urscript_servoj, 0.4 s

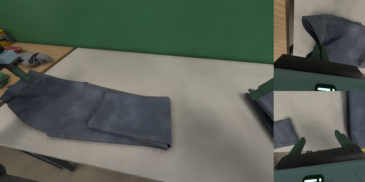R joints 143 67 -88 112 -73 94 49, 471 -313 1001, 13 18 -98, -1 -98 -18, 100. L joints 120 77 -73 83 -89 96 6, 511 553 924, 13 -8 -99, -1 -100 8, 5. Torso joints 321. Base. Head 10 45. Camera 221 14 1224, 70 12 -71, 17 -98 0
servoj([2.4990, 1.1713, -1.5319, 1.9601, -1.2724, 1.6323, 0.8554]) # right
rq_move(23) # right
servoj([2.0928, 1.3363, -1.2775, 1.4413, -1.5461, 1.6745, 0.1092]) # left
rq_move(244) # left
set_torso([0.321])
set_base([0.000, 0.000, 0.0000])
set_head([0.1743, 0.7866])

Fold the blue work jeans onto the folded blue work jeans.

servoj([2.4985, 1.1733, -1.5319, 1.9601, -1.2725, 1.6319, 0.8535]) # right
servoj([2.1197, 1.3198, -1.2641, 1.4693, -1.5604, 1.7177, 0.1520]) # left
rq_move(245) # left
set_head([0.1729, 0.7876])
